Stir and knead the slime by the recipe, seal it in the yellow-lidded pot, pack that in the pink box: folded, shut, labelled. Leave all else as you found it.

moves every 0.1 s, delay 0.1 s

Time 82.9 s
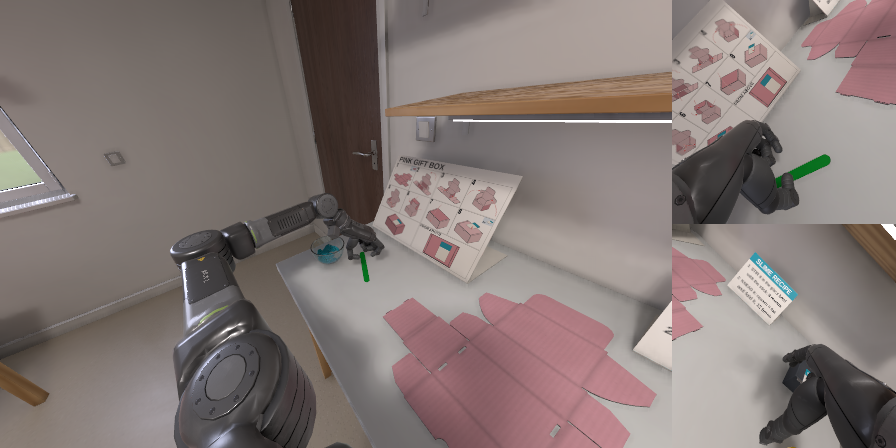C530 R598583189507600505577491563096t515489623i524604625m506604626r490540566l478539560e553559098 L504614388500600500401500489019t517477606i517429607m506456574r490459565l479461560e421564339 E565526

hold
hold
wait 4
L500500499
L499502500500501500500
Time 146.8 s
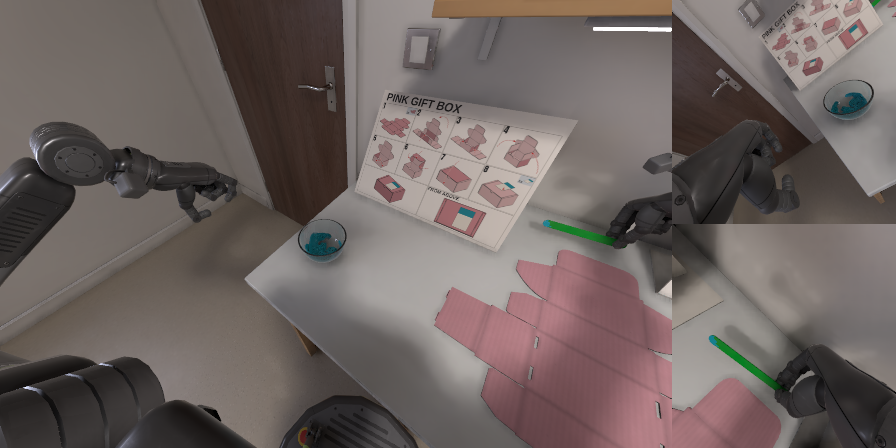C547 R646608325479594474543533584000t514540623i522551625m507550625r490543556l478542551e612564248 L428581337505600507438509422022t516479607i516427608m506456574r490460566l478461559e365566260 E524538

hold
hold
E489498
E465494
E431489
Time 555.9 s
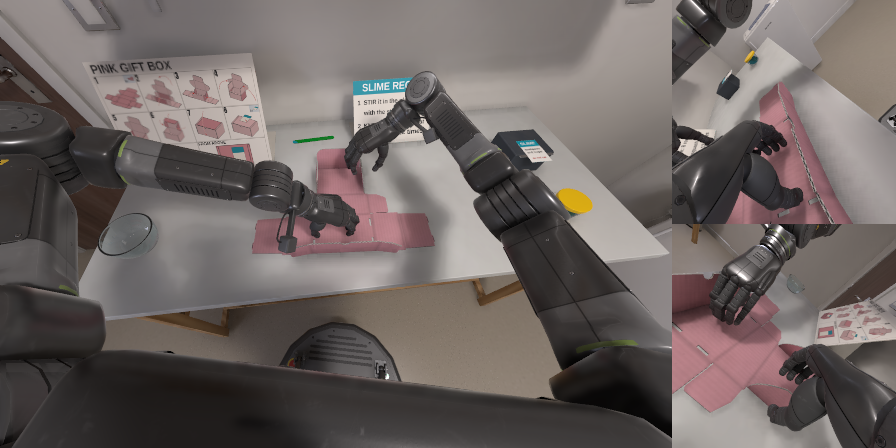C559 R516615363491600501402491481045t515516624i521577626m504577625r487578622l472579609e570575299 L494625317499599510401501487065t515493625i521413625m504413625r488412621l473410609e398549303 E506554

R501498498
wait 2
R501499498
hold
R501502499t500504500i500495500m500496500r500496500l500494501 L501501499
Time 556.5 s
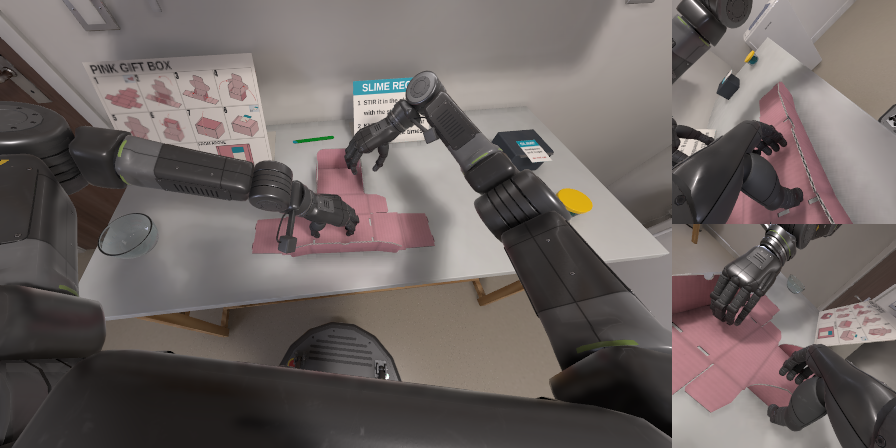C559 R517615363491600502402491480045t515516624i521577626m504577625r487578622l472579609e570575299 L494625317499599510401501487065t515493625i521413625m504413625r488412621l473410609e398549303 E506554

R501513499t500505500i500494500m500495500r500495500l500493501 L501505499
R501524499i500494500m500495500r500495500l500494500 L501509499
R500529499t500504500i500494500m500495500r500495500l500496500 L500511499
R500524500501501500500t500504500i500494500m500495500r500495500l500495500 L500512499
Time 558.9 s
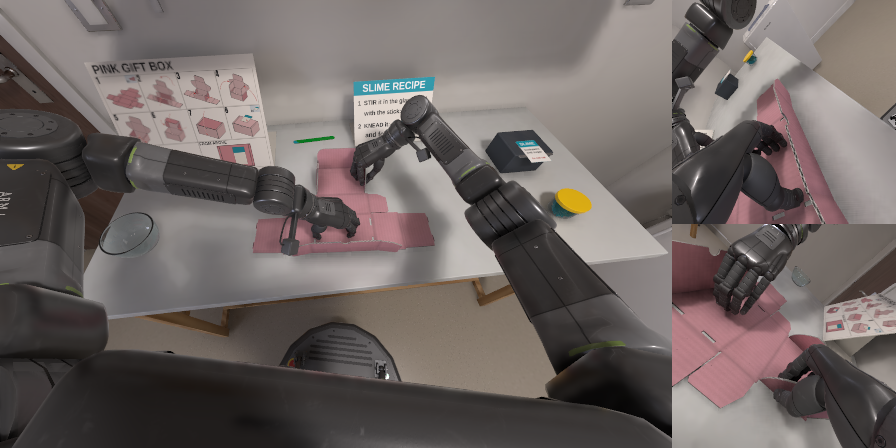C558 R517627364491600502402492481000t516539624i522552626m505551623r488548623l472549610e568580299 L495628318500599511401501488065t515494624i521414625m504413625r488412621l473410609e399552305 E506554

hold
Lt500492501i502490500
R502501502
R503501502
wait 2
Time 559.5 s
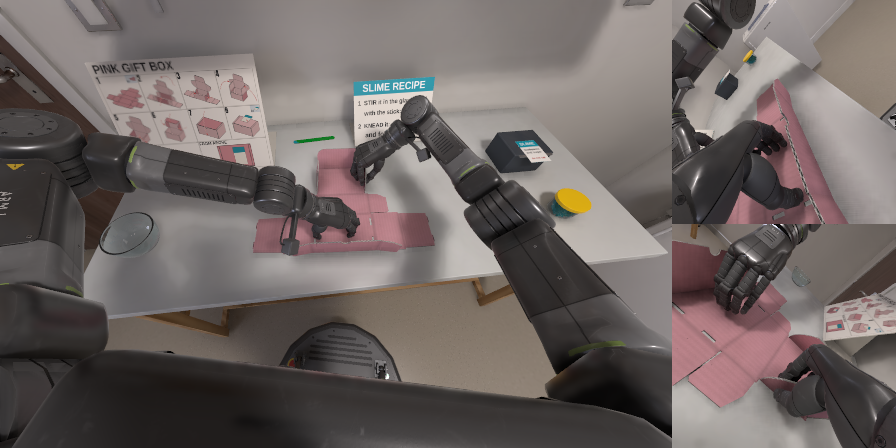C558 R517627364491600502402492481000t516539624i522552626m505551623r488548623l472549610e568580299 L495628318500599511401501487065t515493625i521414626m504413625r488412621l473410609e399552305 E506554

R502493499507500501500 Li503490499
R502486496514500501500
R503482494518500501500t503531484m499495498r501493496 Li503490499
R503482492518500501500 Lt500492500
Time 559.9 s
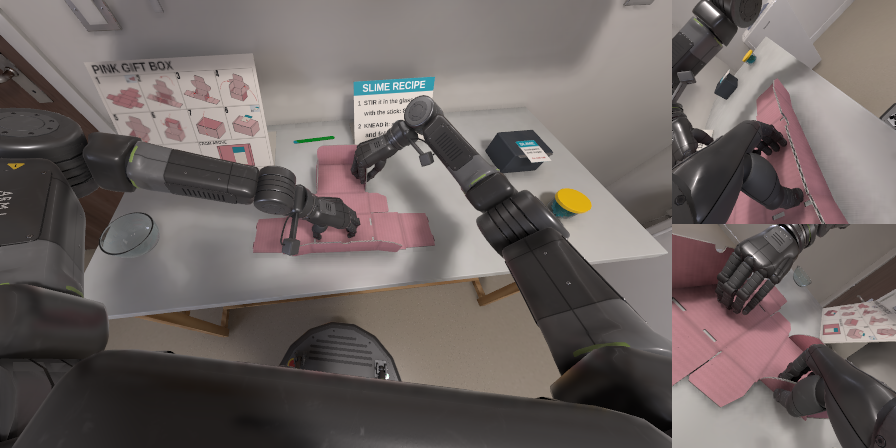C558 R517623363490598518402494480000t516539624i522552626m505551623r488548622l472549610e578584294 L495628318499599511401501487066t515493625i521413625m504413625r488412621l473410609e399552305 E506554

R502482491518500501500e532508483
R502482490518501501500 Li502492500
R502483489518501501500
R502484488518500501500 Li502493500
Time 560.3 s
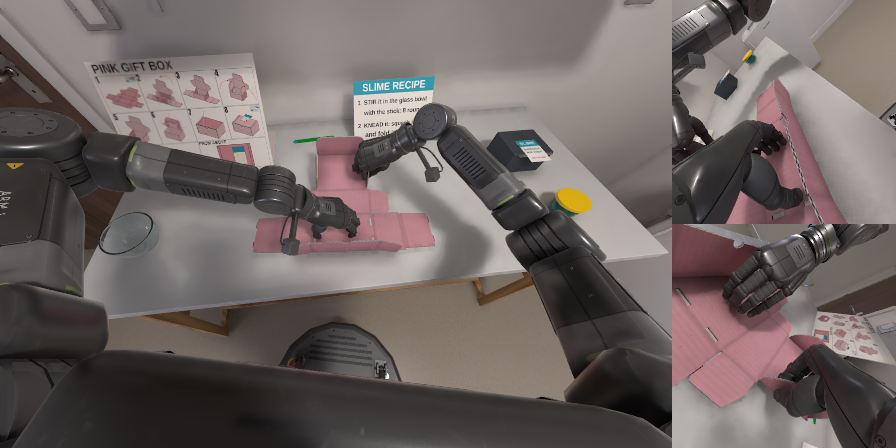C558 R517616359490590542402499479000t516539624i522552626m503550624r487547622l472549610e590588287 L495628318500599511401501488066t514493624i522411625m504413625r488412621l473410609e399552305 E506554

R502485487518500501500 Li502494500
R502484486517500501500 Li501494500
R502486485517500501500 Li501495500
R501488485517500502500 Lt501492500
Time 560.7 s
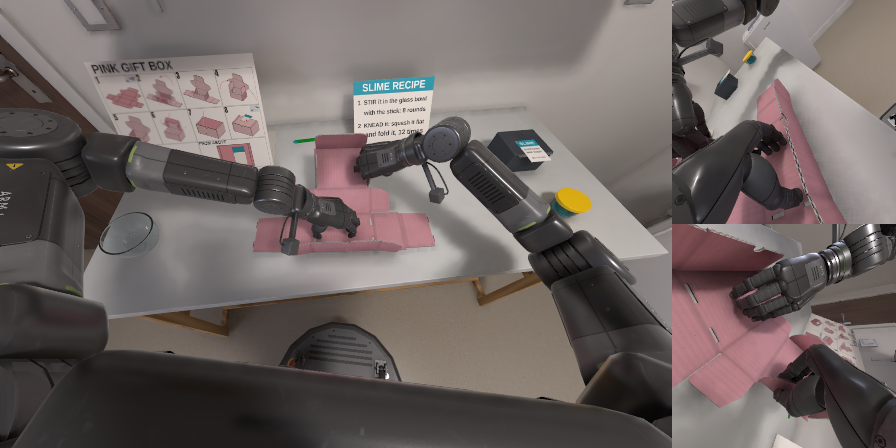C558 R518610353489577563402503479000t516539624i522552626m503550624r487547622l472549610e598591279 L495628318500599511401501488066t514493624i521411625m504413625r488412621l473410609e399552305 E506554

R501489484517500502500 Li501495500
R501490483518500501500 Lt502492500i501496500
R501492482518500501500 Lt502492500
R501493483516500501500 Li501496500
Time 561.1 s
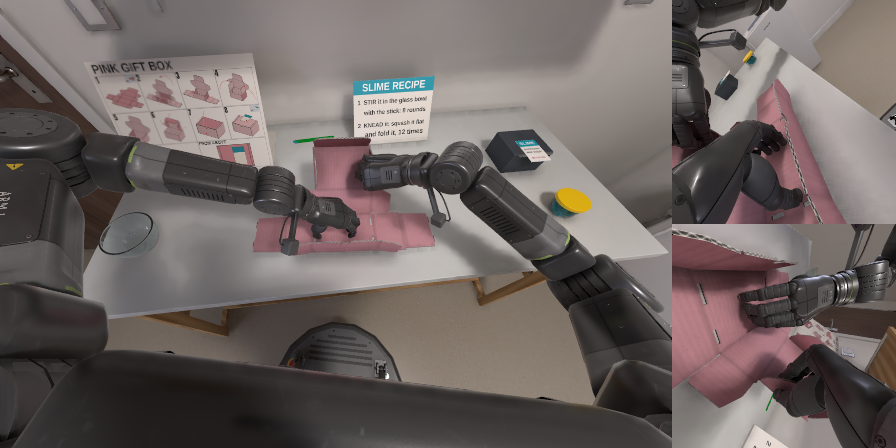C558 R518606348488561579402507480000t516539624i522552626m503550624r487547622l472549610e603594272 L495628318500599511401501488066t514494624i521411625m504413625r488412621l473410609e399552305 E506554

R501494487512500501500 Li501497500
R501496493507500501500 Lt503492500
hold
Rt501531484i497477488m501496498 Li501498500
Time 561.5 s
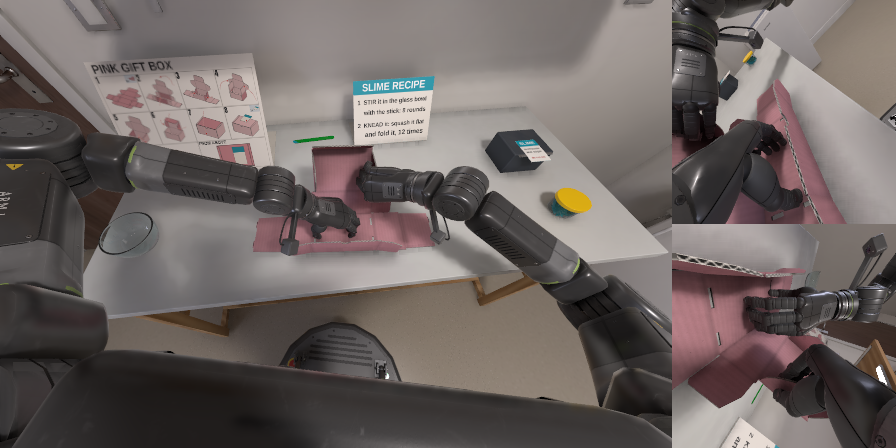C558 R518604343488548587402509481000t517539624i522552626m503550624r487547622l472549610e607597264 L495628318500599511401502488067t514494624i521412625m504413625r488412621l473410609e399552305 E506554

R500497501500500500500 Lt503491501
Li501498501
hold
Lt504490501i501499501
hold
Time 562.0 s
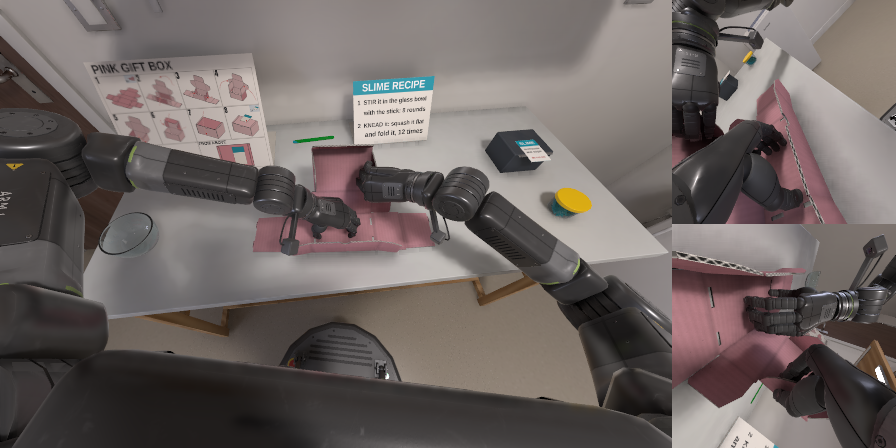C558 R518604343488548587402509481000t517539624i521551626m504550624r487547622l472549610e607597264 L495628318500599511401502488067t514494624i521412626m504413625r488412621l473410609e399552305 E506554

hold
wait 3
R502501511492501500500 Lt504489500i500499500
R502504520485501500500
R502504521483501500500t500531484i497476488 Lt505489500
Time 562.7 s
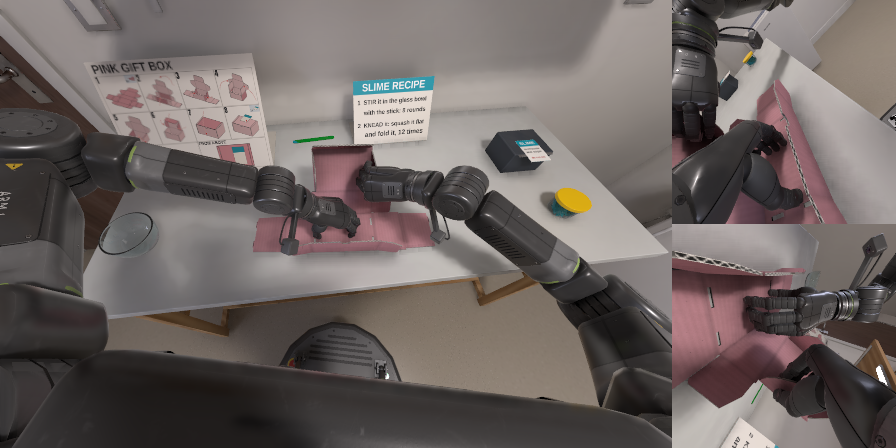C558 R518605346488553584402508481000t516539624i521552626m504550624r487547622l472549610e605595269 L495628318500599511401502488066t514494624i521412626m504413625r488412621l473410609e399552305 E506554

R502504517485500500500 Li501501500
R502504514486500499500
R502504514486501499500
R502505514486501499500 Li501502500
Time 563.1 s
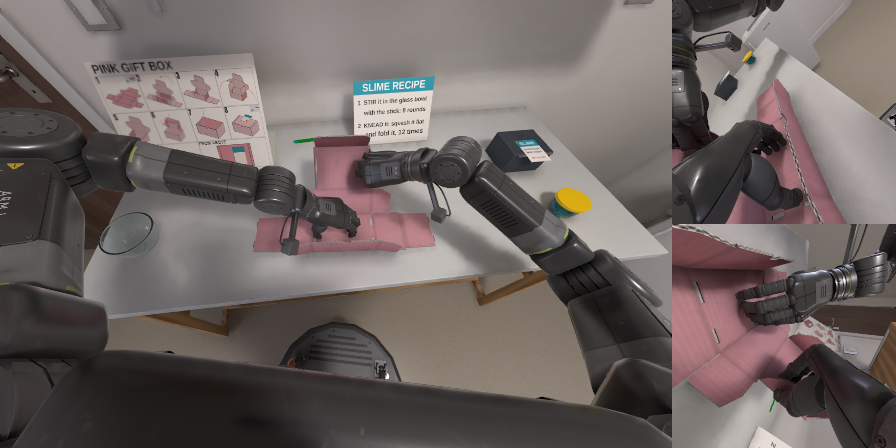C558 R518608351488570570402504480000t516539624i522552626m504550624r487547622l472549610e601592276 L495628318500599511401501488066t514493624i521411625m504413625r488412621l473410609e399552305 E506554

R502506514486500500500
R502507513487500500500 Lt506490500i500503500
R502507512487501499500
R502505509492501499500 Lt506489500i500504501
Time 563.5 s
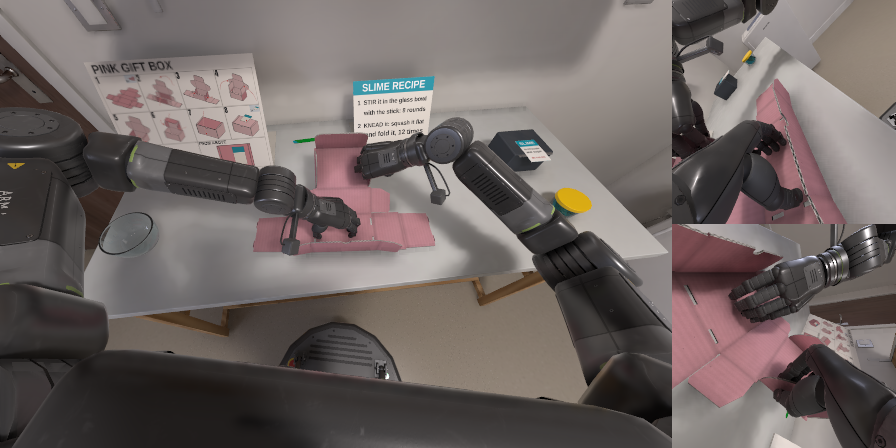C558 R518611355488582556402501479000t516539624i522552626m504550624r487547622l472549610e595589283 L495628318499599511401501488067t514494624i521411625m504413625r488412621l473410609e399552305 E506554

Rt500530485r502493496
R502500502499500500500
Li501504501
Li501505501
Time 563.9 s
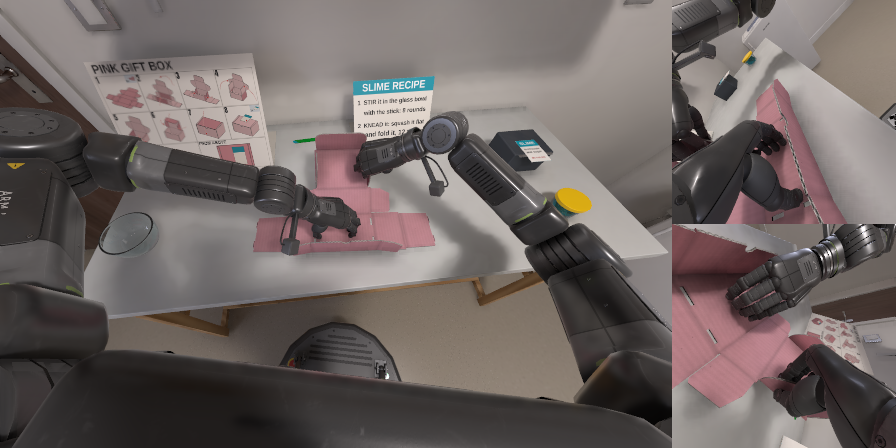C558 R518612356489585552402500479000t516539624i522551626m504550624r488547622l472549610e594588284 L495628318500599511401501488067t514494624i521412625m504413625r488412621l473410609e399552305 E506554

R501498501500500500500
L497516499499499501500
R501499501 Lt506488501i500505501
Li500506501
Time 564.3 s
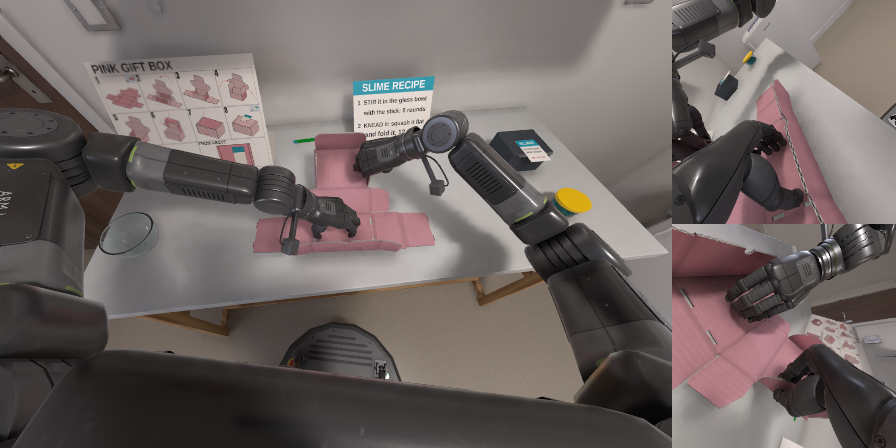C558 R517611356488585552402500479000t516539624i522551626m504550624r488547622l472549610e594588284 L495628318500599511401502488067t515494624i521412626m504413625r488412621l473410609e399552305 E506554

R502502502t499526488i497479490m500497498r501495497
Rt499511496i499491496m500499499r500498499
Rt500499500i500501500m500501500r500501500 Lt507487500i501506500
Rt500499500m500501500l500501500
Rt500499500i500501500m500502500r500502500l500503500
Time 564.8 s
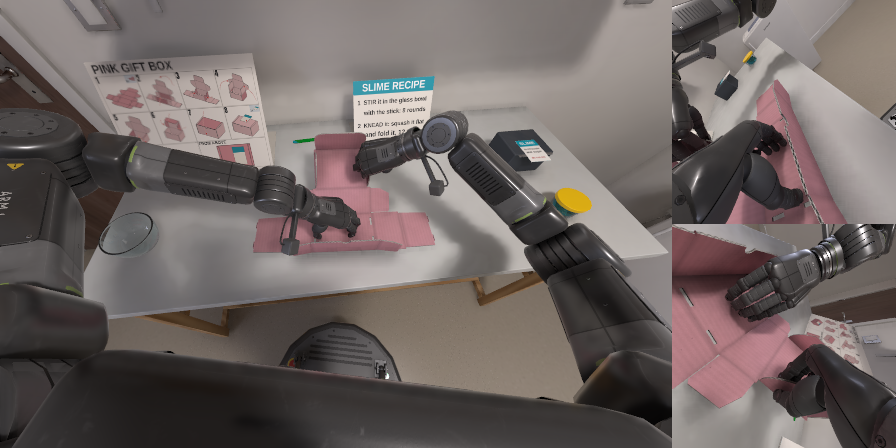C558 R517611356488585552402500479000t517537624i522553626m504551624r488549622l472549610e594588284 L495628318500599511401501488066t515494625i521412626m504413625r488412621l473410609e399552305 E506554

Rt499498500i500502500m500502500r500502500l500504500
Rt499496499i500504499m500505500r500505500l500505500 Li501507500
Rt499490500i500513499m500511501r500513500l500515500
Rt499486500i499514499m500513501r500518501l500518500 Lt507487499
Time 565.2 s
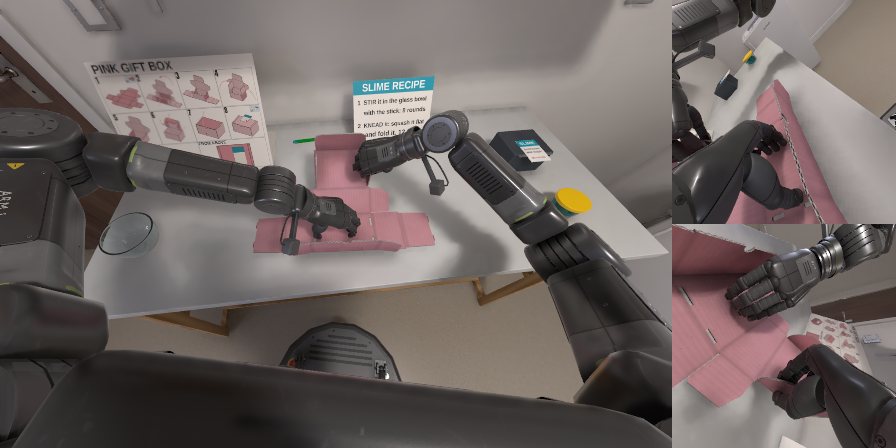C558 R518612357489585552402500479006t516534624i522556626m504555624r488552622l472554609e594588283 L495628318500599511401501488066t515494625i521412625m504413625r488412621l473410609e399552305 E506554

Rt499483501i499517500m500519502r500518500l500521500
Ri499513500m500515501l501513500 Lt507486499i501508500
Rt500494500r500509499l500510500
Rr500507500
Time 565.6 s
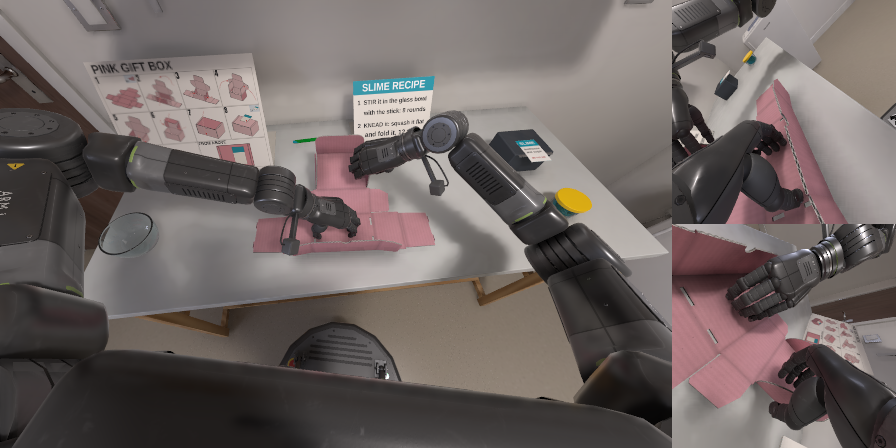C558 R518612356489585552402500479043t515517625i521575625m504575626r488572622l473576610e594588283 L495628318500599511401501488067t515494624i521412625m504413625r488412621l473410609e399552305 E506554

Rr500505500 Li500509501
Lt507485500
hold
Li500509501
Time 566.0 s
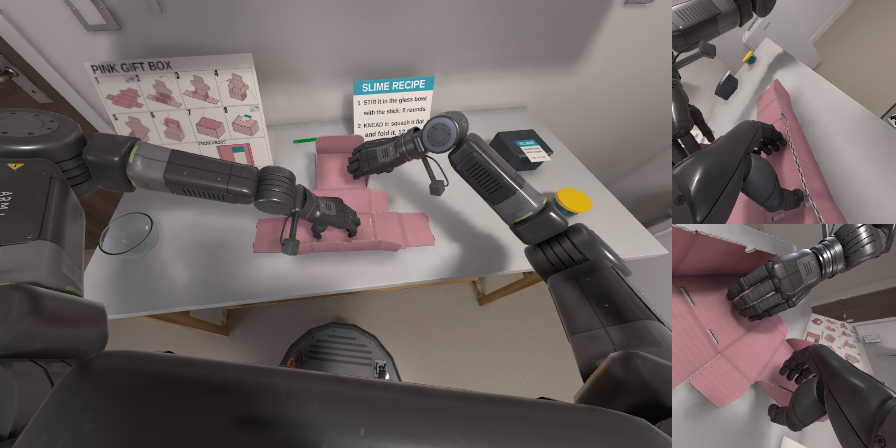C558 R518612356489585552402500479045t515517624i521577625m504577625r488578622l472580610e594588283 L495628318500599511401502488067t515494624i521412625m504413625r488412621l473410609e399552305 E506554

hold
Lt507484500i500510500
Li500510500
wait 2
R500499500
R501493496 Li501511500
R502485490500501500500 Lt507483501
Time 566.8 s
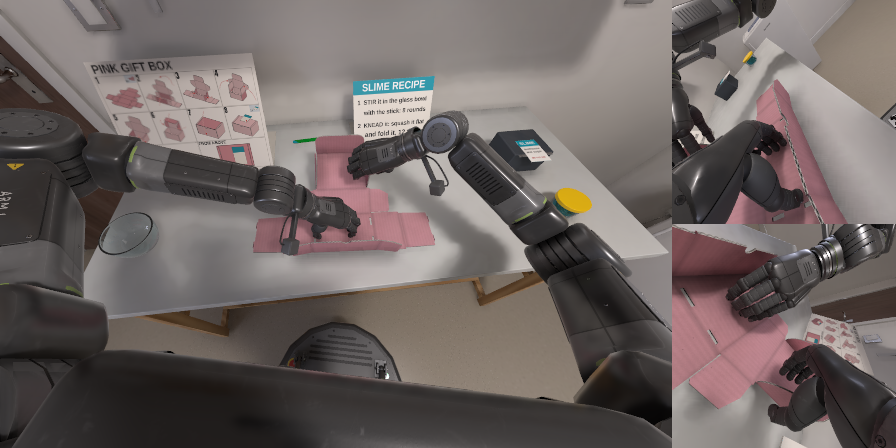C558 R518611356489585552402500479045t515517624i521577625m504577625r488578622l472580610e595588283 L495628318500599511401502488067t515494624i521412625m504413625r488412621l473410609e399552305 E506554

R502478486
R502476485
R501476485 Lt507482500
R500477485
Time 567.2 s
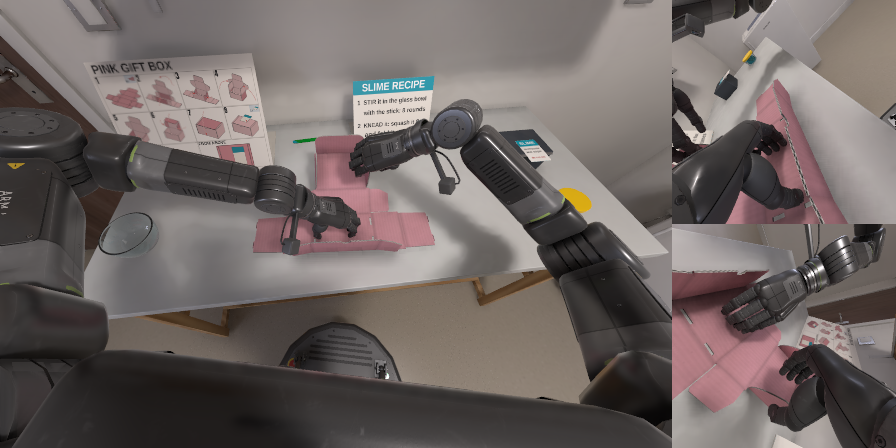C558 R518602349489585552402500480045t515517624i521577625m504577625r488578622l472580610e598585282 L495628318499599511401501488067t515494625i521413625m504413625r488412621l473410609e399552305 E506554

R500484490
hold
R500499501 Lt507482499i500512500
hold
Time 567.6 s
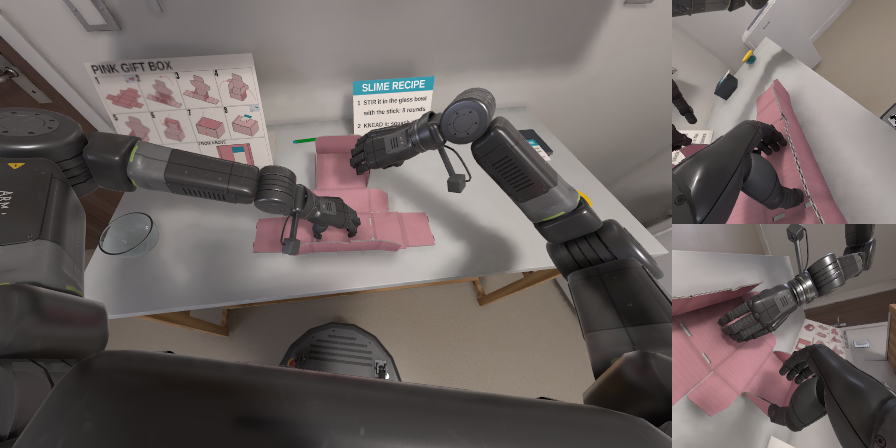C558 R518597347489585552402500480045t515517624i521577625m504577625r488578622l472580610e600584282 L495628318499599511401501488066t515494625i521413625m504413625r488412621l473410609e399552305 E506554

Li500512501
hold
hold
R499500501
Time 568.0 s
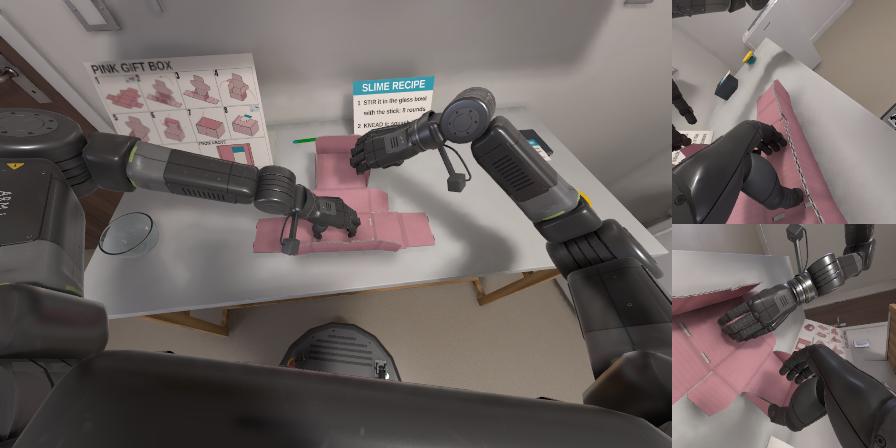C558 R518597347489585552402500480045t515517624i521577625m504577625r488578622l472580610e600584283 L495628318500599511401501488066t515493625i521413626m504413625r488412621l473410609e399552305 E506554

hold
R499500501 Li500512499
hold
hold
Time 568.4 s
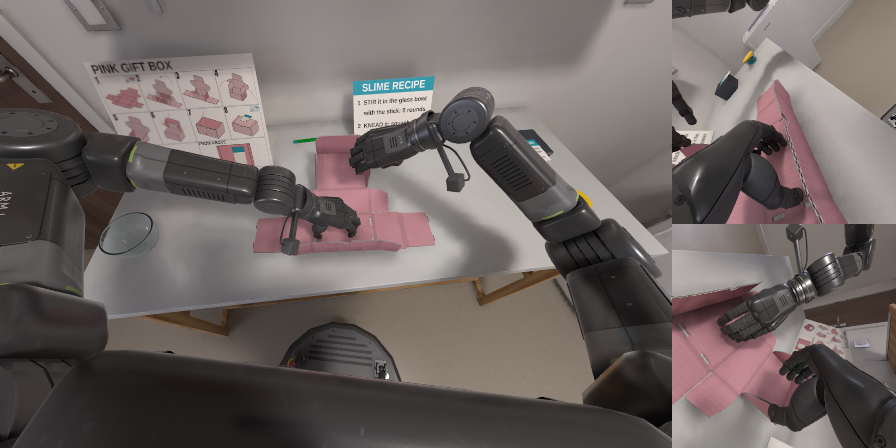C558 R518597347489585552402500480045t515517624i521577625m504577625r488578622l472580610e599584283 L495628318500599511401501488065t515493625i521413625m504413625r488412621l473410609e399552305 E506554

R494497507497511504500t500496500i500504500m500504500r500504500l500504499 Lt507484499
R488493513495522508500t500495500i500505500m500505500r500505500l500505499 Li501512500
R484492516494527510500i500504500
R484492516495528511500l500502500
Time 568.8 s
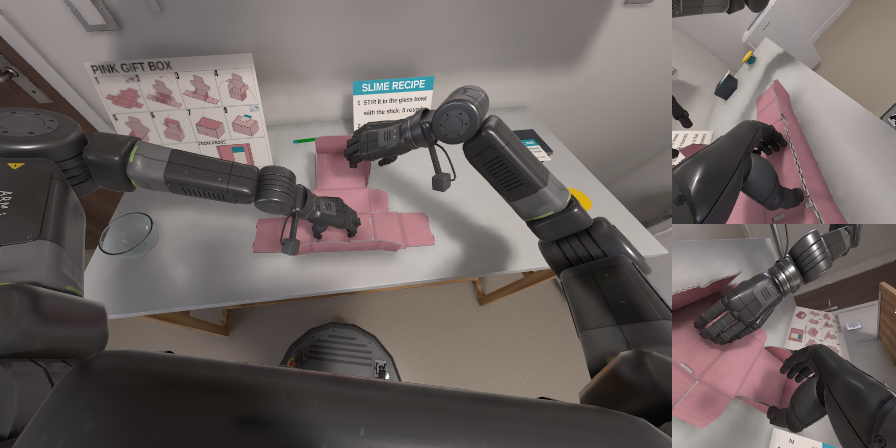C558 R514595351494587549401490505054t515513624i521581625m504581625r488582622l472584609e596585285 L495628318500599511401501488065t515493624i521413625m504413625r488412621l473410609e399552305 E506554

R484492516495528511500
R485491515495527510500
R485492516494528510500
R485492516494528510500
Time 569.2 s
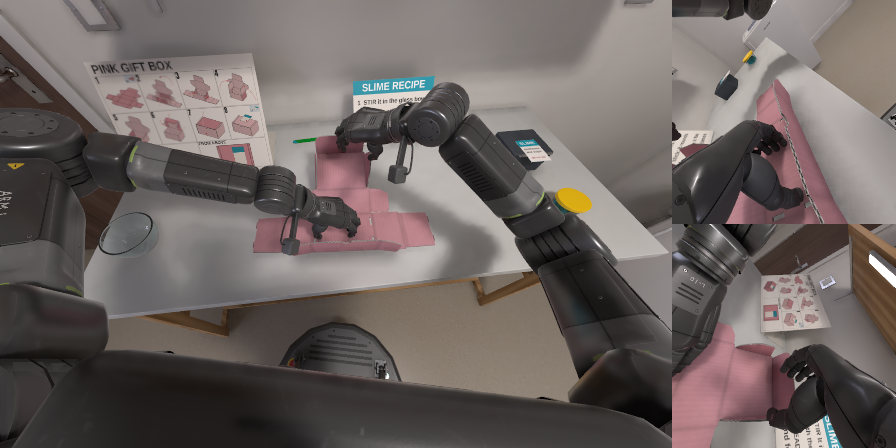C558 R508592357499590543413478544055t515512624i521582625m504582625r488582622l472585609e587587288 L495628318500599511401501488065t515493624i521413625m504413625r488412621l473410609e399552305 E506554

R485492516494528511500
R485492516495528511500 Lt506484499
R485492516495528510500 Li500512500
R485492516495528510500
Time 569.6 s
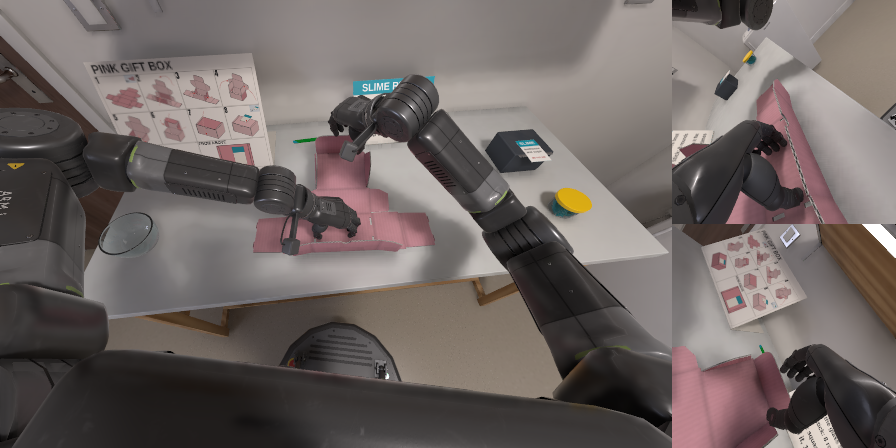C558 R501589363501594535442472576055t515512624i521582625m504582625r488582622l472585609e574588293 L495628318500599511401501488065t515493624i521413625m504413625r488412621l473410609e399552305 E506554

R486492516494527510500
R487495516494526510500 Lt506485500
R491504514496520507500
R495513511498512504500
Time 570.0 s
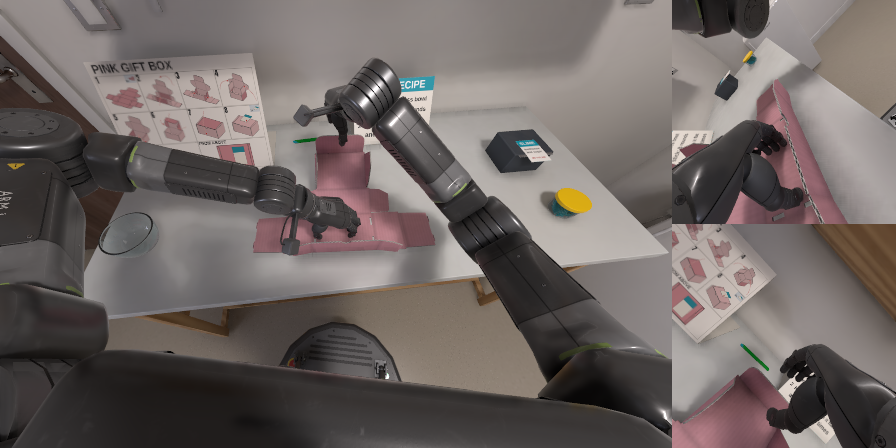C558 R496587369499596528473473592055t515512624i521582625m504582625r488582622l472585609e563587296 L495628318500599511401501488065t515493624i521413625m504413625r488412621l473410609e399552305 E506554

R499512506
R500505503
hold
hold
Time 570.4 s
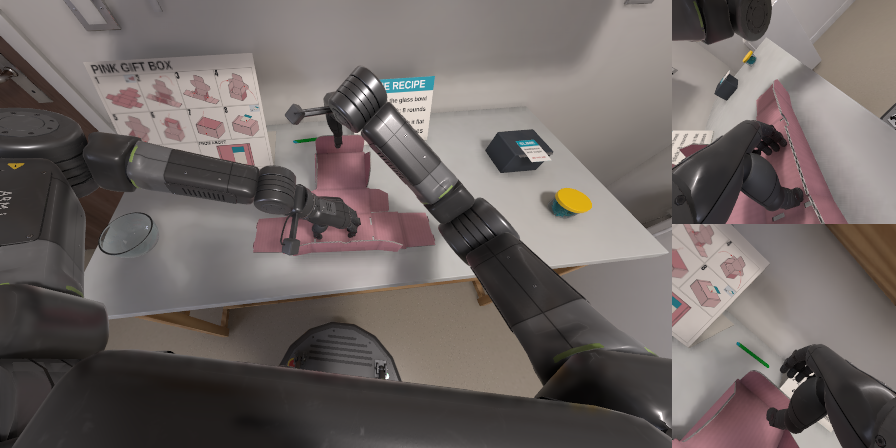C558 R495591371499596527480473594055t515512624i521582625m504582625r488582622l472585609e559588296 L495628318500599511401501488065t515493624i521413625m504413625r488412621l473410609e399552305 E506554

hold
hold
hold
R502500500
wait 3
R500511503t500506500i500495500m500495500r500495500l500494500
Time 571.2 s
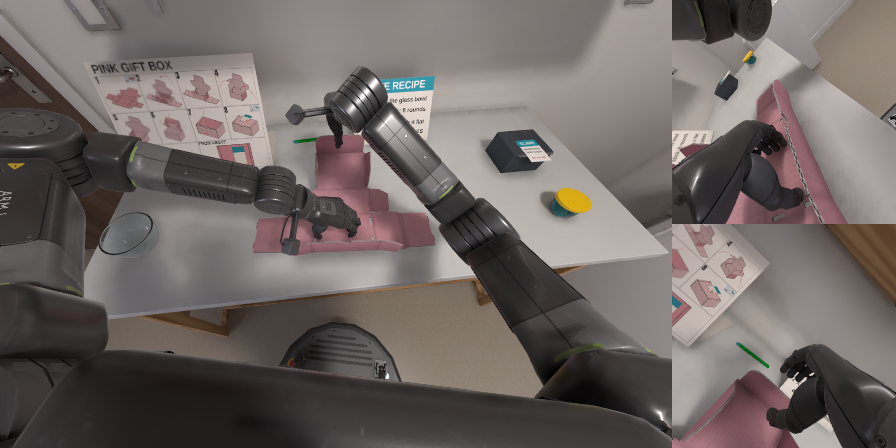C558 R496591371499596527480473594055t515512624i521582625m504582625r488582622l472585609e559588296 L495628318500599511401501488065t515493624i521413625m504413625r488412621l473410609e399552305 E506554

R500522507 Lt505486500
R500528508i500495500m500495500r500495500l500494500
R500527508t500504500i500495500m500495500r500495500l500494500
R500527508t500504500i500495500m500495500r500495500l500494500
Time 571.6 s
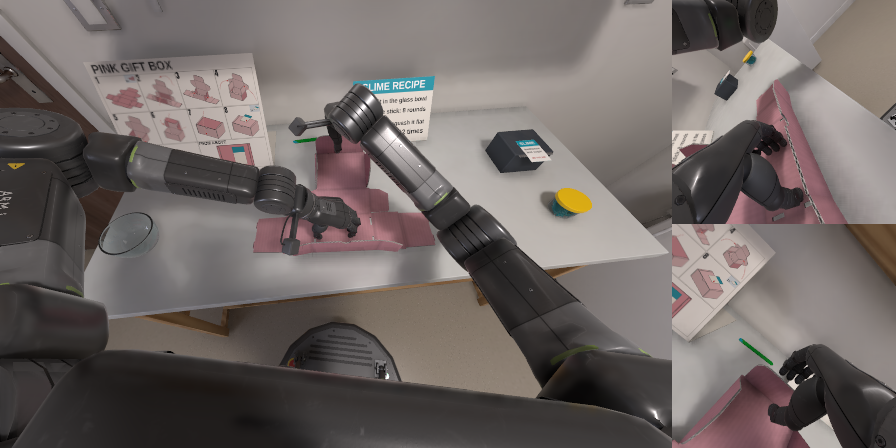C558 R495599373499596527480474594044t515518624i521576625m504577625r488577622l472578609e559591295 L496628318500599511401501488065t515493624i521413625m504413625r488412621l473410609e399552305 E506554

R500525508i500495500m500495500r500494500l500494500
R500516505t500504500i500495500m500495500r500494500l500494500
Rt500504500i500495500m500495500r500494500l501495500
R501500500t500504500i500495500m500495500r500494500l501495500
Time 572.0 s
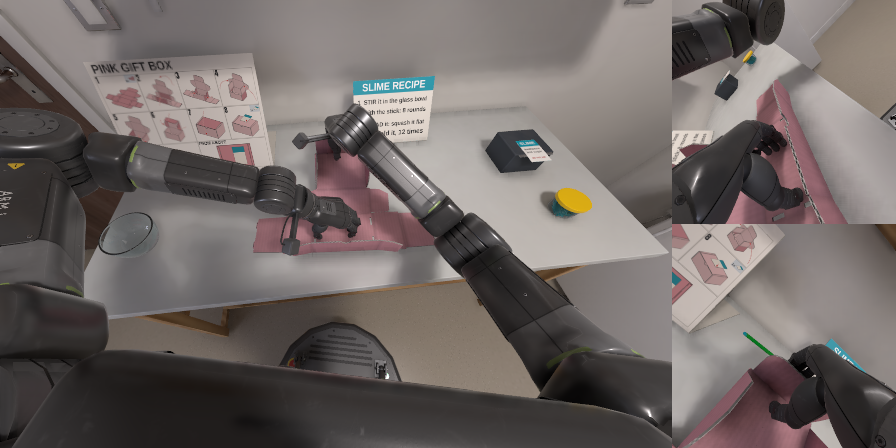C558 R495607375499596527480474594032t515522624i521569625m504570625r488569622l472570609e558595293 L496628318500599511401501488065t515493624i521413625m504413625r488412621l473410609e399552305 E506554

Rt500504500i500495500m500495500r500494500l500495500
Rt500504500i500495500m500495500r500494500l500495500
Rt500505500i500495500m500495500r500494500l500495500
Rt500505500i500495500m500494500r500494500l500495500 Lt505486500
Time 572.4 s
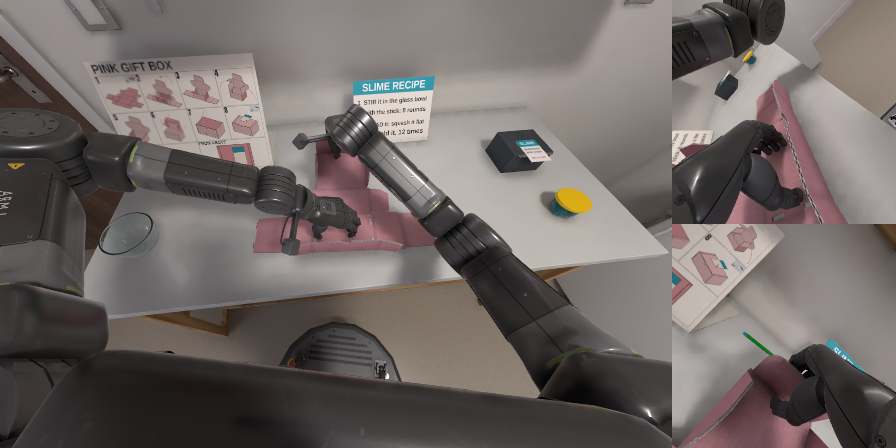C558 R495607375499596527480473594021t515527624i521563625m504563626r488562622l472564609e558595293 L496628318500599511401501488065t515493624i521413625m504413625r488412621l473410609e399552305 E506554

Rt500505500i500495500m500494500r500494500l500495500 Lt505486500
Rt500505500i500495500m500494500r500494500l500495500 Lt505486501
Rt500505500i500495500m500494500r500494500l500495500
Rt500505500i500499500m500494500r500494499l500495500
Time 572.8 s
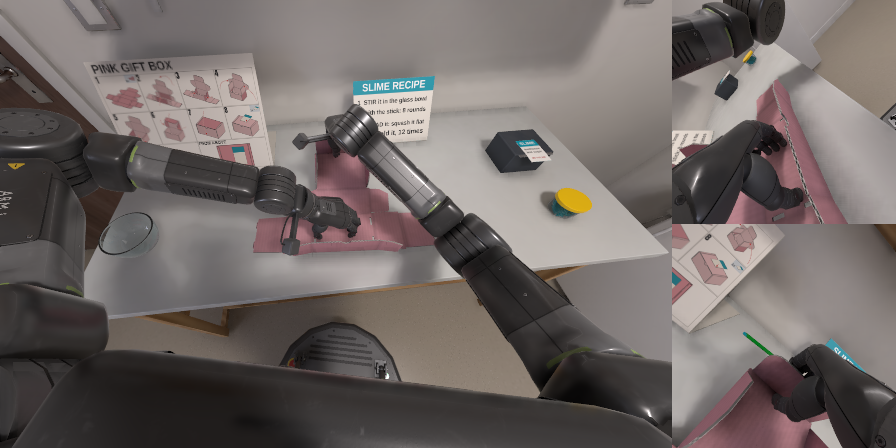C558 R495607375499596527480473594009t515533624i521559626m504556626r488555622l472558609e558595293 L496628318500599511401501488065t515493625i521414625m504413625r488412621l473410609e399552305 E506554

Rt500505500m500494500l500495500
Rt500505500m500500499 Lt505487500
Rt499505500r500499500
Rt499505500 Li500511500
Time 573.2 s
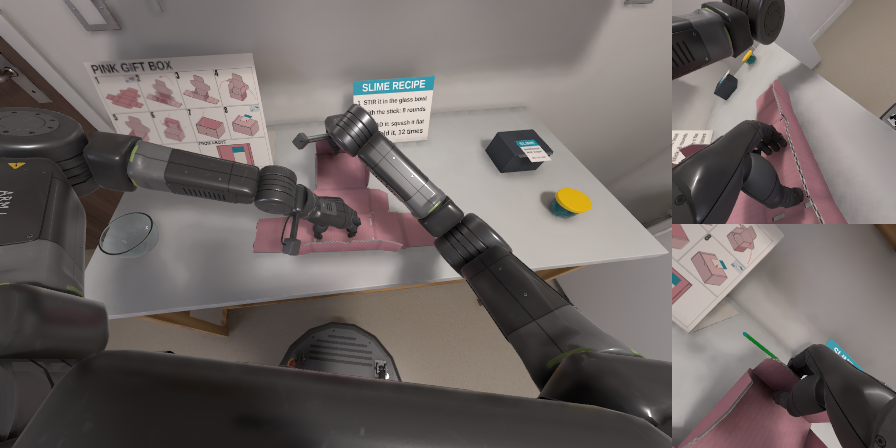C558 R495607375499596527480473594003t515539625i521558626m504555625r488551622l472553609e558595293 L496628318499599511401501488065t515493625i521414625m504413625r488412621l473410609e399552305 E506554

Rt500506498i500496499m500496499 L496517499
Rt502518492i499489496m500492498r500497499l500499500 Lt505488500
Rt504529485i499483493m501489496r501495498
Rt504531482i499483492m501489494r501495497 Li501510500
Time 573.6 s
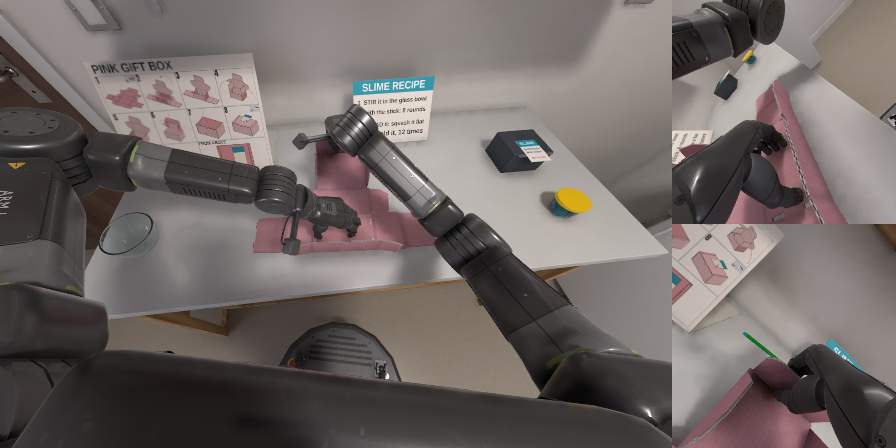C558 R495607375499596527480473594000t515542624i521556625m504553626r487551622l472552609e558595293 L496628318499599511401501488065t515493625i521414625m504413625r488412621l473410609e399552305 E506554

Rt504531483i499483492r501495498l500499500
Lt505489499
Rm501489495
Rt504530484
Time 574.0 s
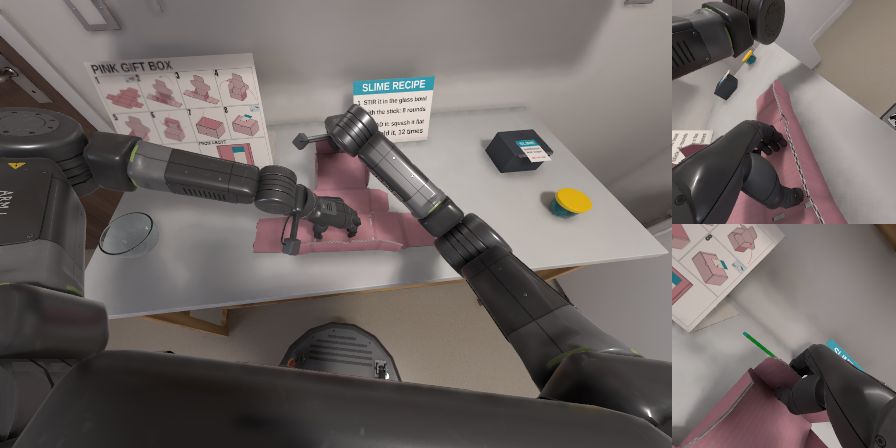C558 R495607375499596527479473594000t515542623i518555624m504553625r488551622l472551609e558595293 L496628318500599511401501488065t515493624i521414625m504413625r488412621l473410609e399552305 E506554

hold
hold
R501506505494501500500
R501512509488501500500 Li500509500
R500515511485501500500e488483511
